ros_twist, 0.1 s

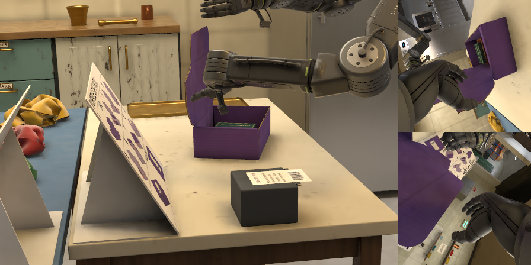R 609 -25 352, 99 2 -17, -2 100 0, 48, tips 13 9 105, 18 69 105, 3 69 105, -10 70 102, -23 71 91. L 576 192 173, 76 -45 -47, 51 86 -1, 48, tips 13 -9 105, 18 -70 106, 3 -70 105, -10 -70 102, -23 -72 92. Base. Camera 214 1699 497, 23 -94 -26, -97 -23 -3

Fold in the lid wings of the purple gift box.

right_twist: {linear: {x: 0.046, y: 0.004, z: -0.012}, angular: {x: -0.04, y: -0.11, z: -0.04}}
right_gripper: {position: 0.048}
right_thumb: {thumb_x: 0.000, thumb_y: 0.000, thumb_z: 0.000}
right_index: {index_x: 0.000, index_y: 0.000, index_z: 0.000}
right_middle: {middle_x: 0.000, middle_y: 0.000, middle_z: 0.000}
right_ring: {ring_x: 0.000, ring_y: 0.000, ring_z: 0.000}
right_little: {little_x: 0.000, little_y: 0.000, little_z: 0.000}
left_twist: {linear: {x: 0.037, y: -0.004, z: 0.004}, angular: {x: 0.00, y: 0.00, z: 0.00}}
left_gripper: {position: 0.049}
left_thumb: {thumb_x: 0.000, thumb_y: 0.000, thumb_z: 0.000}
left_index: {index_x: 0.000, index_y: 0.000, index_z: 0.000}
left_middle: {middle_x: 0.000, middle_y: 0.000, middle_z: 0.000}
left_ring: {ring_x: 0.000, ring_y: 0.000, ring_z: 0.000}
left_little: {little_x: 0.000, little_y: 0.000, little_z: 0.000}
cmd_vel: {linear: {x: 0.000, y: 0.000}, angular: {z: 0.00}}
